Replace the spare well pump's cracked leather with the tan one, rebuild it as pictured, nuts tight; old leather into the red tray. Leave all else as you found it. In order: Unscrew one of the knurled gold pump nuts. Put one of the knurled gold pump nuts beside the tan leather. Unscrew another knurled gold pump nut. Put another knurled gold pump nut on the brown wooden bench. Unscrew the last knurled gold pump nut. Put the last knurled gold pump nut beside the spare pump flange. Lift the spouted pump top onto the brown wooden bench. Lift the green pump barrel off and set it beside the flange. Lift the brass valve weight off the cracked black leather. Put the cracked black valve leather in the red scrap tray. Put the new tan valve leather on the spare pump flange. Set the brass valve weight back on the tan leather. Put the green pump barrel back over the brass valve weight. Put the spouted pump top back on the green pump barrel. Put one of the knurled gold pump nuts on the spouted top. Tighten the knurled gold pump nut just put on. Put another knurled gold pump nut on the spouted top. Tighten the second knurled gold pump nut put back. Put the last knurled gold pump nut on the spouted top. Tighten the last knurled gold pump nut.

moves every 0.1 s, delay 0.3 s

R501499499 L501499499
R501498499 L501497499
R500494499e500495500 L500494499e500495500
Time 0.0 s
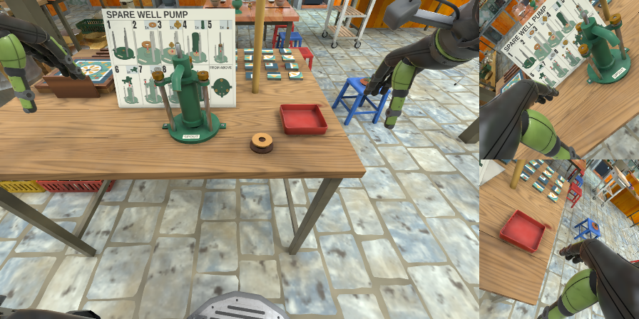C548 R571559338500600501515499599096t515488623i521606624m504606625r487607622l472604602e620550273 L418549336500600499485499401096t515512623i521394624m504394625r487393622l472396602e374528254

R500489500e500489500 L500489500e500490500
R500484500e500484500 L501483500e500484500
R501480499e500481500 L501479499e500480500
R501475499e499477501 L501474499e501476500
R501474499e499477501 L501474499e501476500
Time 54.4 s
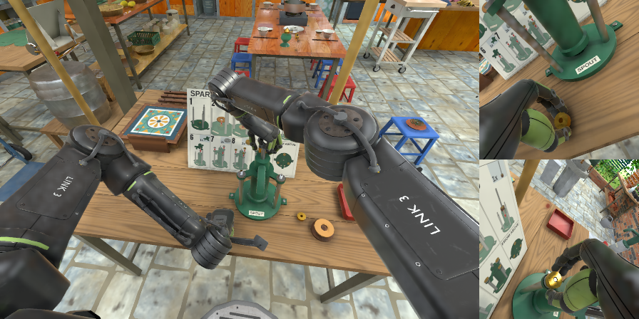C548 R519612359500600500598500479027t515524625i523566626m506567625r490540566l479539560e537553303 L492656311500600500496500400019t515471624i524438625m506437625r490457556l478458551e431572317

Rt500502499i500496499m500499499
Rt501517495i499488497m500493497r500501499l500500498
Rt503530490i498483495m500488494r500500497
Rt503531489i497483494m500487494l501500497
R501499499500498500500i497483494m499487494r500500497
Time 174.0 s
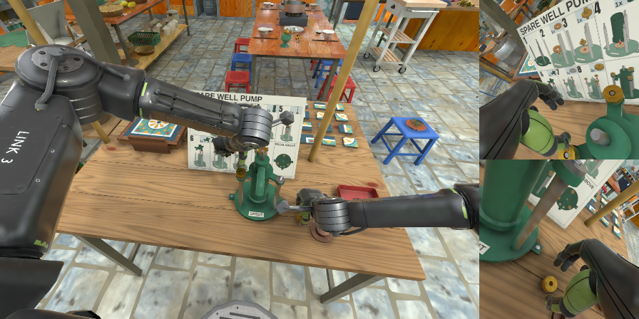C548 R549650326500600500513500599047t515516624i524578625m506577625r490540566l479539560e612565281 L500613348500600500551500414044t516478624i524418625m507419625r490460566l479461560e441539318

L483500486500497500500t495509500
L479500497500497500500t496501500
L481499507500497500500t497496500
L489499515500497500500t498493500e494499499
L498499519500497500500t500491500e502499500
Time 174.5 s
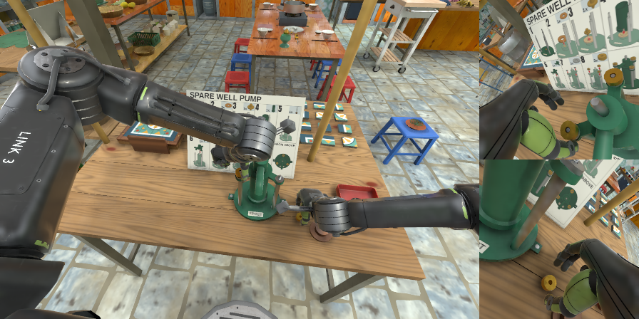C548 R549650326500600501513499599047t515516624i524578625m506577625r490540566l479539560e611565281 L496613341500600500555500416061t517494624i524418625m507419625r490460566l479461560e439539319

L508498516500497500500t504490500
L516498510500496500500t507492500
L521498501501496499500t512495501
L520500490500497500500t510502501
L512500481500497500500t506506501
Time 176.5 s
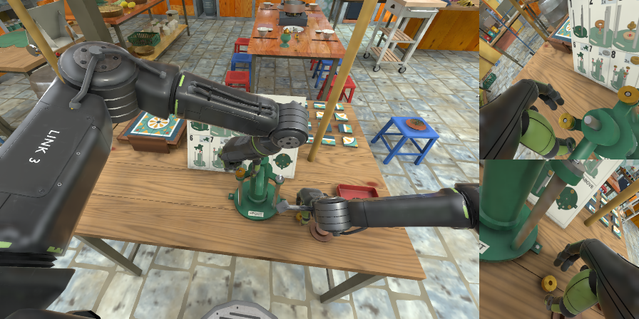C548 R549650326500600500513500599047t515516624i524578625m506577625r490540566l479539560e611565281 L502609337501600500587499451055t515488625i524418625m507419625r490460566l479461560e452538319

L491513507500516501500
L490510508500520500500
L490503506501519500500
L488498503501515500500
L484498500500509500500
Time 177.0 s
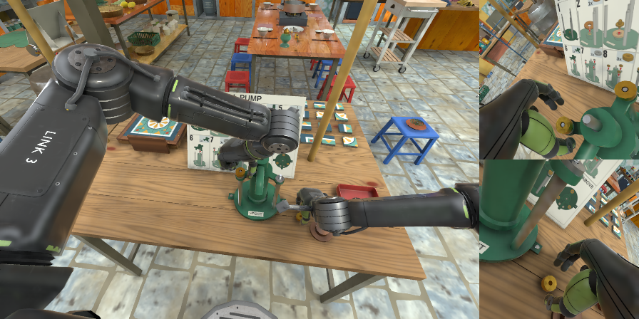C548 R549650326500600500513500599047t515516624i524578625m506577625r490540566l479539560e611565281 L500613339500600499579500439055t515488625i524418625m507419625r490460566l479461560e450539319

L482499505500504500500t499495500
L484499511t498492500
L491499517t500489500
L500499519t504488500
L510499516t507490500e512498501
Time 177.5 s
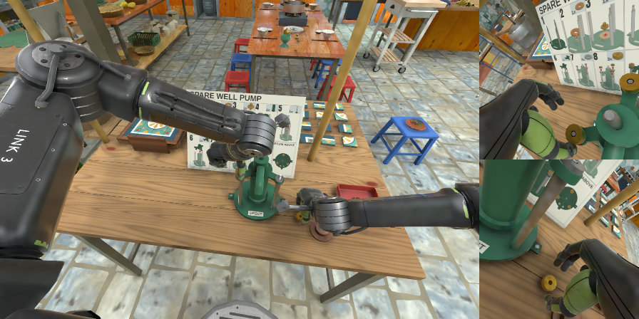C548 R549650326500600501513499599047t515516624i524578625m506577625r490540566l479539560e611565281 L494613342500600499565500424062t513496624i524418625m507419625r490460566l479461560e439537319

L518498510t510493500e520500502
L520498497t509500500e519502502
L516499486t503504500e515502501
L506499481t499506501
L496499480t496508501
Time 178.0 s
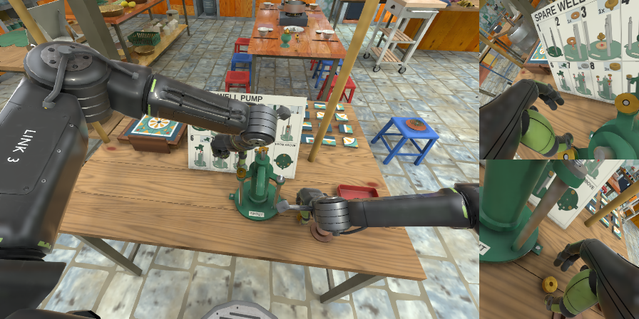C548 R549650326500600500513500599047t515516624i524578625m506577625r490540566l479539560e612565281 L497613349500600500565500424048t516481624i524418625m507419625r490460566l479461560e442538318

L486499485t495507500
L479499491t492504500
L478499502
L482499512t495496500
L492499518t499495500
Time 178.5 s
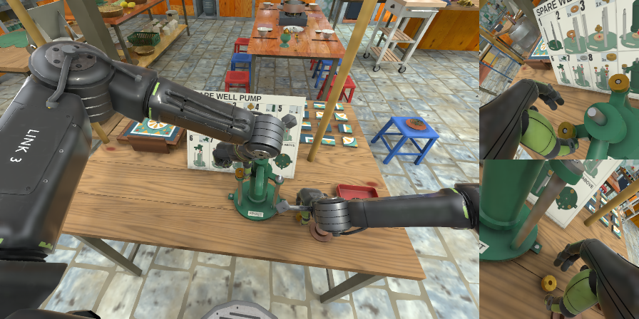C548 R549650326500600500513500599047t515516624i524578625m506577625r490540566l479539560e611565281 L496613340500600500565500424060t517493624i524418625m507419625r490460566l479461560e441538318

L502498520t502494500
L512499514e512499501
L519498507t508498500
L517492499500497500500t508502501
L511488493500493500500t507505501
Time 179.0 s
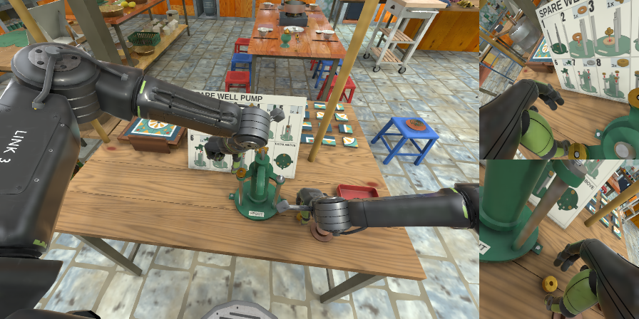C548 R550650326500600500513500599047t515516624i524578625m506577625r490540566l479539560e612565281 L494613348500600500565500424051t508484624i524418625m507419625r490460566l479461560e440538318

L507489485501487500500t503506501
L506495479501483500500t500503500
L507499476500481500500t498501500
L507499478500482500500
L505499486500489500500
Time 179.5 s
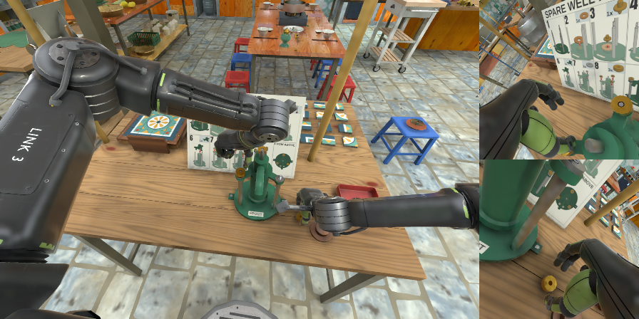C548 R549650326500600500513499599047t515516624i524578625m506577625r490540566l479539560e611565281 L500609344500600500577500437054t517487625i524418625m507419625r490460566l479461560e448537319

L501499494500496500500
hold
hold
hold
L499504498499500499500t500495500i500505500m500505500
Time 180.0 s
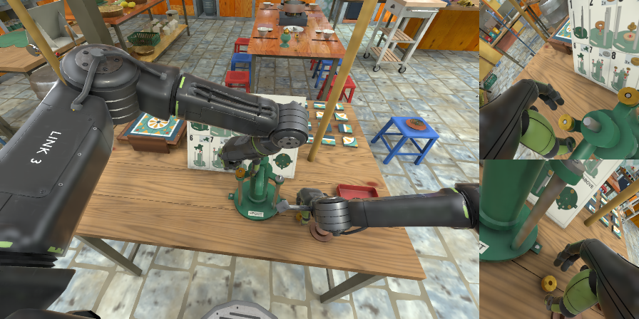C548 R549650326500600500513500599047t515516624i524578625m506577625r490540566l479539560e611565281 L502609338499600500587501451054t515488625i524418625m507419625r490460566l479461560e452539319

L499509497
L498509498i500505500m500505500
L498505499t500496500i500505500m500505500
Lt500496500i500505500m500505500
L499500499t500496500i500505500m500505500
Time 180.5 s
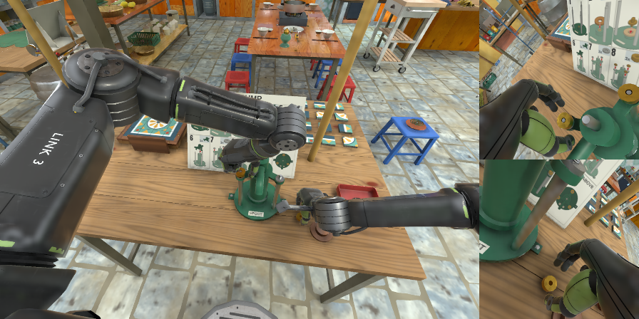C548 R549650326500600500513500599047t515516624i524578625m506577625r490540566l479539560e611565281 L502612337500600499587500451045t515483625i524423625m506423625r490460566l479461560e452541319

Lt500495500i500505500m500505500
Lt499495500i500505500m500505500
Lt499495500i500505500m500505500
Lt500495500i500505500m500505500
Lt500495500i500505500m500505500
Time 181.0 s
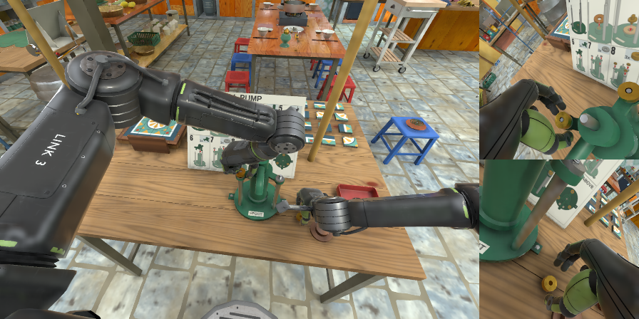C548 R549650326500600500513500599047t515516624i524578625m506577625r490540566l479539560e611565281 L502613337500600499587500451031t515477625i524431625m506431625r490460566l479461560e452541319

Lt500494500i500506500m500505500
Lt500497500i499501500m500500499
Lt501484495i498508497m499507496r500500499l500499499
Lt503469487i497515494m499514493r500500497l501500497
Lt505459479i497521491m499520490
Lt505461481i497521492r500500497l501499497
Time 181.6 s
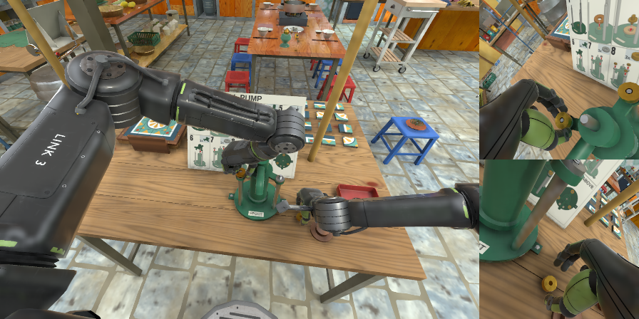C548 R549650326500600500513500599047t515516624i524578625m506577625r490540566l479539560e611565281 L502613337500600499587500451022t515472625i524435626m506435626r490460566l479461560e452541319

Li497522492m499520491r500500497l501500497
hold
Lr500500497l500500498
L498498499
Lt505461480i494520492r500499497l500500498
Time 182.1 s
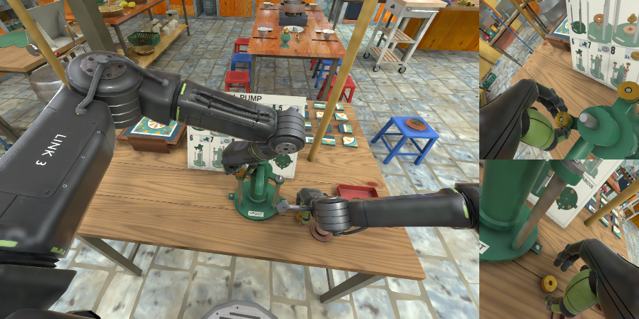C548 R549650326500600500513500599047t515516624i524578625m506577625r490540566l479539560e611565281 L502613337500600499587500451018t515469624i526437625m505437625r490460562l479461555e452541319

hold
L498498499r500499498l500499498
hold
hold
L498498499500513500500i497521491r499499499l500499499e495492499
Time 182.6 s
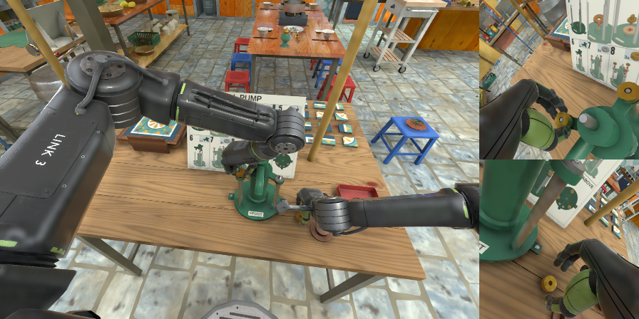C548 R549650326500600500513500599047t515516624i524578625m506577625r490540566l479539560e611565281 L502613337500600500587500451018t515470624i524437625m504438625r490459558l479460552e452541319

L498498499500528500500
L498498499501541500500
L498498500501549500500r500498499
L499498500500554500500e459489494
L499498500500555500500
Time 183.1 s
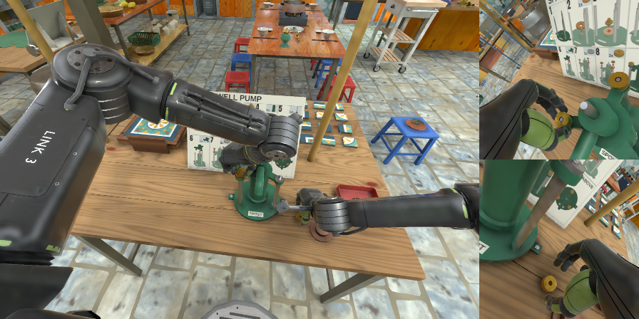C548 R549650326500600500513500599047t515516624i524578625m506577625r490540566l479539560e611565281 L501613337500600500564500423017t516470624i525437625m504438625r490458557l478459551e446538319

L499498500500555500500e451496489
L500498500501551500500t501462481i496522491m501517492
L500497499501533499500
hold
L501498499
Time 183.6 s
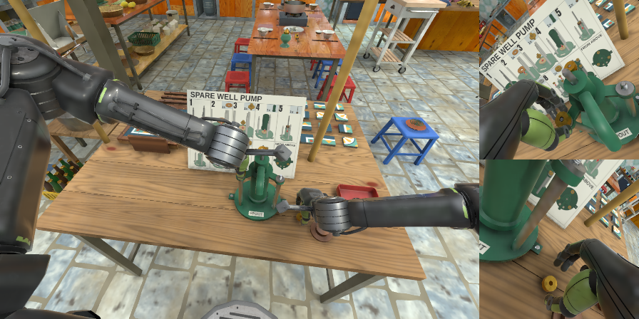C548 R549650326500600500513500599047t515516624i524578625m506577625r490540566l479539560e612565281 L502614338499600499473499404017t519470624i525436625m504439624r490457556l478459551e424535314

hold
L500499498500500500500t498461481
hold
hold
hold
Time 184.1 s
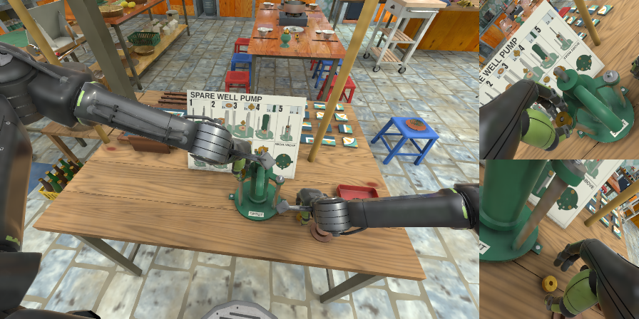C548 R549650326500600500513500599047t515516624i524578625m506577625r490540566l479539560e612565281 L501613337500600500463500407017t518469624i526436625m505439625r490457556l478459551e420535313

hold
R501505499t500505500i500496500m500495500
R502511499
R502512498i500496500m500495500 Lt498462481
R501509499t500504500i500496500m500495500
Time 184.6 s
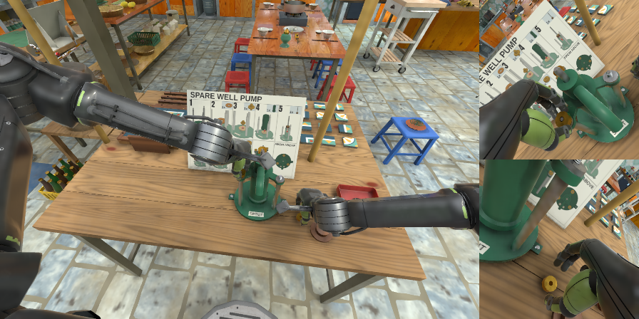C548 R550651326500600500513500599045t515517624i524577625m506577625r490540566l479539560e612565281 L501613337500600500463500407017t518469624i526436625m505438625r490457556l478459551e420535313

R500507499i500496500m500495500
R500504499t500504500m500495500
Rt500504500i500496500m500495500
Rt500504500m500495500
Rt500504500i500497500m500495500 Lt497462481
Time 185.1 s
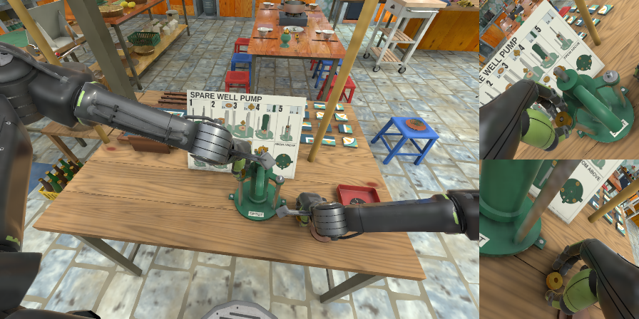C548 R550656326500600500513500599032t515522624i524571625m506569625r490540566l479539560e611568281 L501613337500600500463500407017t517469624i526436625m505438625r490457556l478459551e420535313

Rt500504500i500497500m500495500
Rt500499500i500497501m501500500
Ri500497501m500501500 L500498499
Ri500496500
Ri500494500
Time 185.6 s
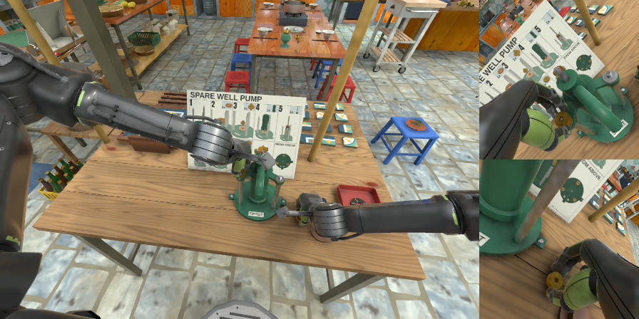C548 R550656326500600500513500599023t515526625i524566625m506564626r490540566l479539560e611569281 L501613337500600500463500407017t515469624i526436625m505438625r490457556l478459551e420535313

Rt500502500i500498500m500499500
Rt501510498i499495498m500495498r500500499l500501499
Rt501516496i498494497m500493497r500500497l500500497 Li495523490
Rt501514497l501500497
Rt501516496i499492498m500494498r500500497l501500497
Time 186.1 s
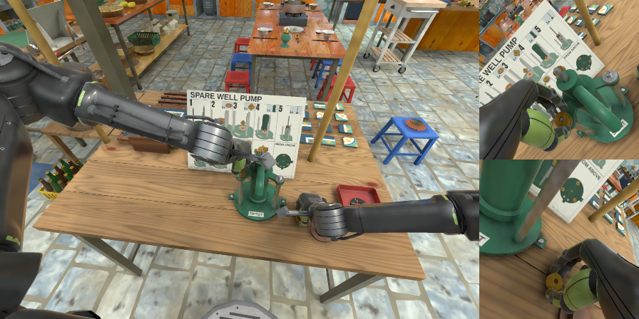C548 R550656326500600500513500599022t515525624i524562626m506563625r490540566l479539559e611569281 L501613337500600499463500407017t515469624i526436625m505438625r490457556l478459551e420535313

Rt502518495i499490497m500492497r500500497l501501497
Rt502519495
Rt502519494r500500497l500500498
R499494499r500500497l500500498 Lt499480493i495510496m500510496
R498484499500499500500l500500498 Lt501500500i500499500m500501500
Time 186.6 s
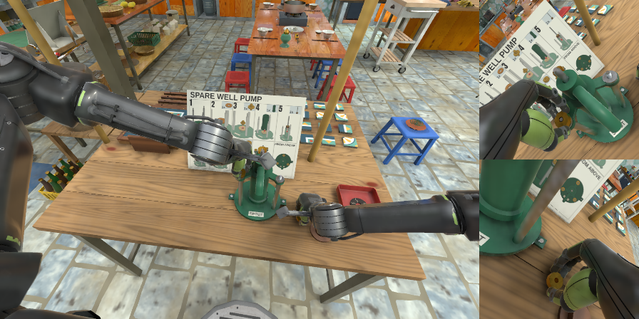C548 R550656326500600500513500599020t515528624i525562625m507562625r490540561l479540555e611569281 L502613337500600499463500407016t514469624i528439624m505437625r490457556l478459551e420535313

R495471501500498500500m499491496r500501497l500501498 L499497500t500502500i500497500m500498500
R492458503500497500500 Lt500504500i501496500m500496500
R489450503500496500500 L498493499t500509499i501490500m501490499r500501502l500501501
R488447503499496500500 L496486498500499500500t500515499i499485500m501486499r500500504l501503503
R488447503499496500500i497489497r500501499l500501499e500464501 L488483497500495500500t500511500i498489501m501490500r500501505l501502505
